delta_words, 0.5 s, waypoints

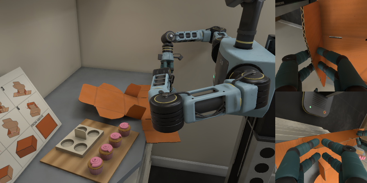R 178 491 1186, -2 88 -48, 13 -48 -87, 3, tips 19 -11 130, 19 8 129, -19 9 129, -19 -9 129. L 174 542 939, 28 87 41, -95 29 4, 0, tips 19 -3 128, 19 -15 129, -19 -14 129, -19 -2 128. Base. Camera 1463, 1 45 89, 100 -3 0

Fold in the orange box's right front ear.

R right 6 down 2 away 7 tipaway 1 cw 1 tipright 1 close 3t500509495i500487493m500486492r500514492 L left 1 down 1 tipaway 0t500485491i500541464m500539467r500464465 B500500500
